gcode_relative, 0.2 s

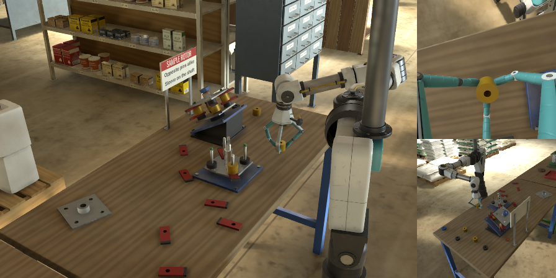R 292 -592 27, 1 0 -100, 86 51 1, 33, tips 0 -22 166, 20 12 167, -20 12 167. Base. Camera 44 1062 988, 28 -83 -48, -95 -31 -1

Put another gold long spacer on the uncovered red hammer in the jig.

G91 G1 X37.6 Y19.6 Z31.0 A0.0 B0.0 C0.0 S17.5
M100 (thumb) 0.0 3.8 -2.7
M100 (index) -4.0 -2.1 -3.0
M100 (middle) 4.0 -2.1 -3.0
